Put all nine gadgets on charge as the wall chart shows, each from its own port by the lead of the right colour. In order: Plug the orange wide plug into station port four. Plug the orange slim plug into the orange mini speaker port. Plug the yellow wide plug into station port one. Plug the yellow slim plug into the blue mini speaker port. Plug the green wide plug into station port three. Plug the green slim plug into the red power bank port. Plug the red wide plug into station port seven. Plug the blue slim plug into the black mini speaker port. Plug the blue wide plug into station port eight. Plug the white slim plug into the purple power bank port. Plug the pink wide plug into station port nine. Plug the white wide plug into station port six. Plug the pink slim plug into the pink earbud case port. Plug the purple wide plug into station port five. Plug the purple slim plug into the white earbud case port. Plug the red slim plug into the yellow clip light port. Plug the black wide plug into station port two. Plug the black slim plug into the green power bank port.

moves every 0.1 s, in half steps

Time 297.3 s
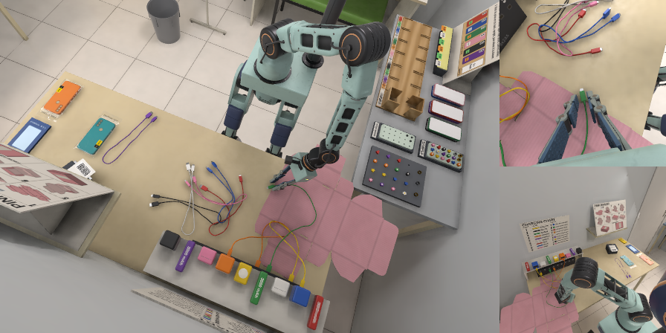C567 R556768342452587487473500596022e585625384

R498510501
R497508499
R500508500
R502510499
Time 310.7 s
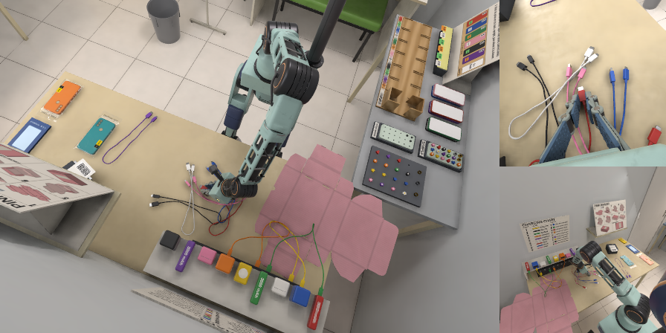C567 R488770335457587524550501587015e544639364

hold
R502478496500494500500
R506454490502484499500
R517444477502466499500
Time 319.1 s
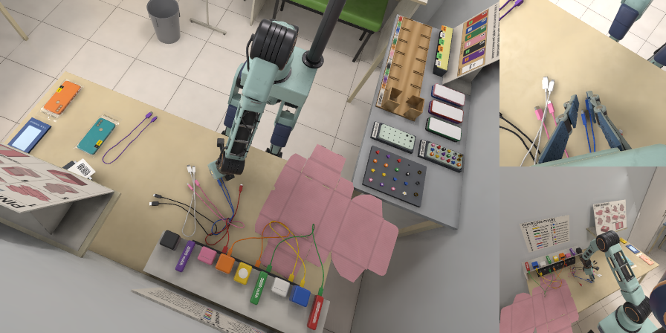C567 R497764353483594529587500549022e528624377

R505500481
R509502460500502500500
R508514458
R505524469502502499500
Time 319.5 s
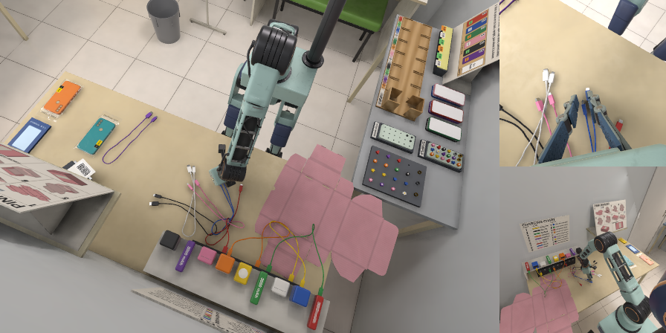C567 R498765347483594530587500549022e528627374

R504518484
hold
R500500500
hold
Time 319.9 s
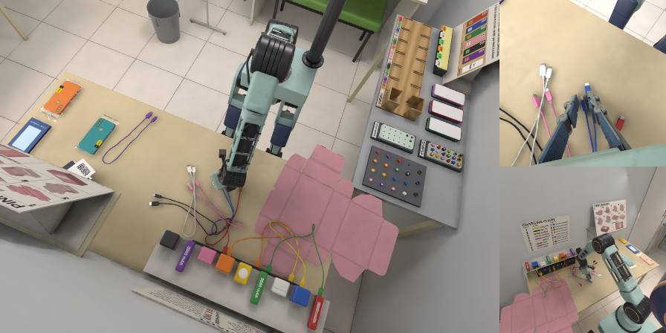C567 R499767345484594530588500548022e528630372

hold
R500504500
R500508500
R500510500
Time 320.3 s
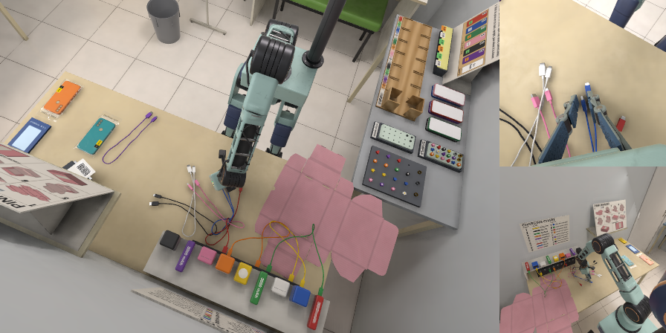C567 R498768345484594530588500548022e528630371

R500510500498500501500
R499508498
R500508500
R500500500
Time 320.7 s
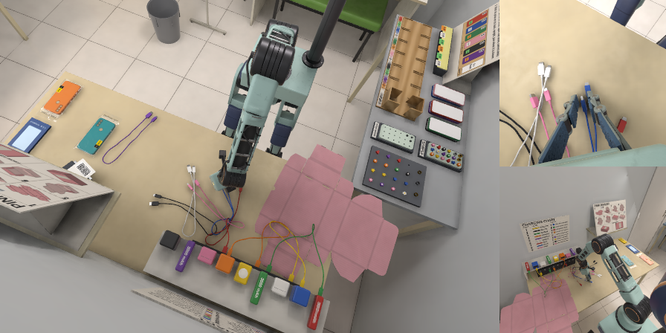C567 R498769345484594530588500548022e528631371

hold
hold
hold
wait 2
R497490506
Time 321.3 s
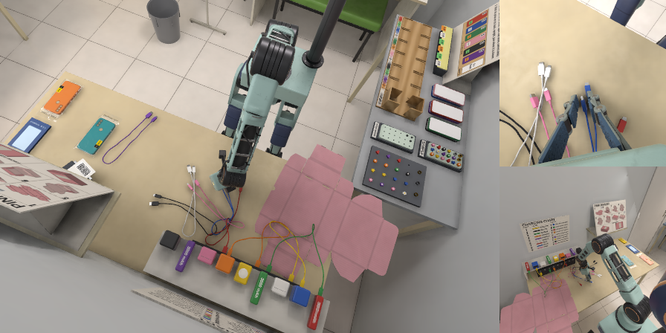C567 R498769345484594529588500548022e528631371

R493480516500502500500
R489484525500508500500
R492496530502512499500
R504502528502510499500
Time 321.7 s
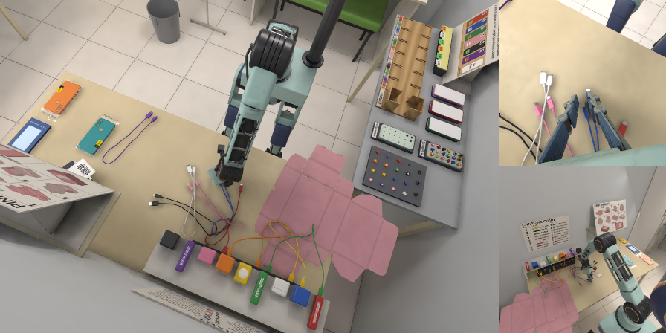C567 R497766350485594530590500544022e527628374

R516502523501506502500
R514502513501504502500
hold
hold
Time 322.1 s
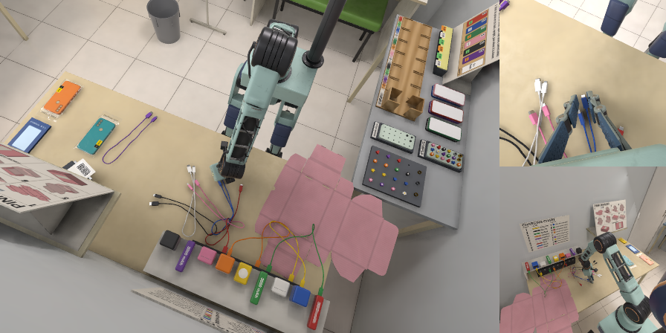C567 R499767353486594531591501540022e529627374

hold
hold
hold
R501504502
R501508502
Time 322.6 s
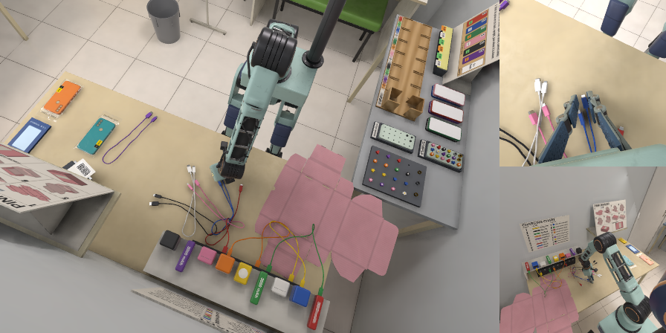C567 R499767353486594531591500541022e529627374

R500510500
R500510500499498498500
R500510500
R500510500
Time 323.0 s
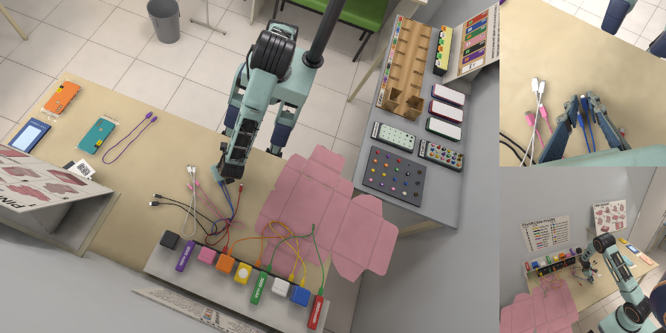C567 R499769353486594531591500541022e528628373

R500510500
R500508500
R500500500
hold
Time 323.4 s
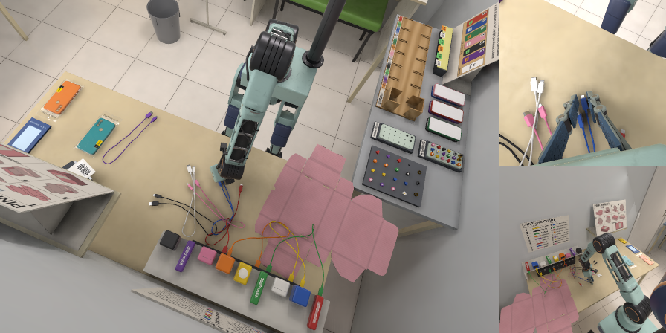C567 R499770353486594531591500541022e528629373

hold
hold
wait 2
R503500494
R505500485
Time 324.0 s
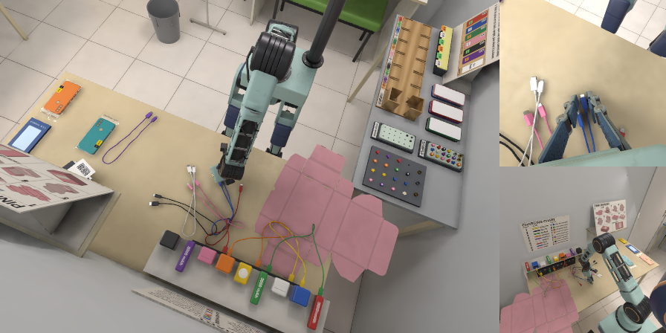C567 R499770352486594531591500541022e528629372

R505500481501500502500
R504500484
R504500491
hold
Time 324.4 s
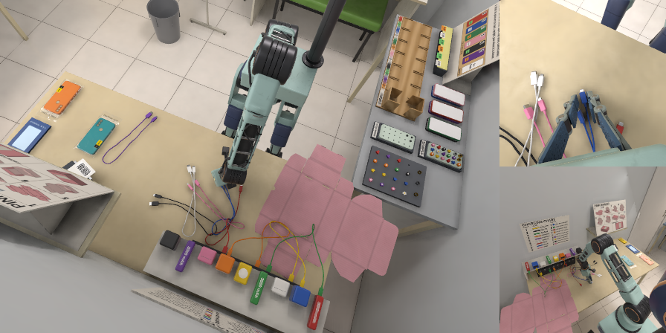C567 R500770349486594531591500541022e529630371

hold
hold
hold
R503500501500502500478
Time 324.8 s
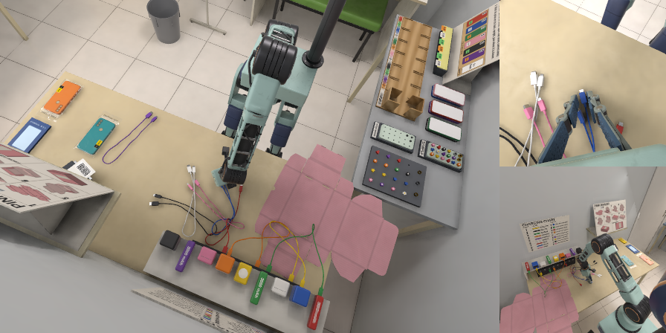C567 R500770349486594531591500541022e529630371

hold
hold
hold
hold
